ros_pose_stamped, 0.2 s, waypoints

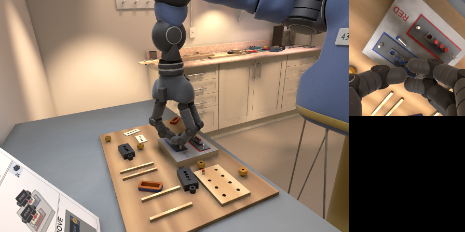R 584 -159 49, 1 0 -100, -62 78 0, 0, tips 0 -11 158, 15 10 160, -15 7 159. Camera 749 333 319, -30 -89 -36, -94 34 -6
pose: {position: {x: 0.5841, y: -0.1591, z: 0.0488}, orientation: {x: -0.328, y: 0.945, z: 0.000, w: 0.003}}
gripper: {position: 0.0000}
thumb: {thumb_x: 0.0000, thumb_y: -0.0114, thumb_z: 0.1583}
index: {index_x: 0.0152, index_y: 0.0101, index_z: 0.1604}
middle: {middle_x: -0.0152, middle_y: 0.0069, middle_z: 0.1589}

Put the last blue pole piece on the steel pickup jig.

pose: {position: {x: 0.5842, y: -0.1594, z: 0.0460}, orientation: {x: -0.334, y: 0.943, z: -0.001, w: -0.002}}
thumb: {thumb_x: 0.0000, thumb_y: -0.0102, thumb_z: 0.1573}
index: {index_x: 0.0152, index_y: 0.0074, index_z: 0.1590}
middle: {middle_x: -0.0152, middle_y: 0.0076, middle_z: 0.1591}
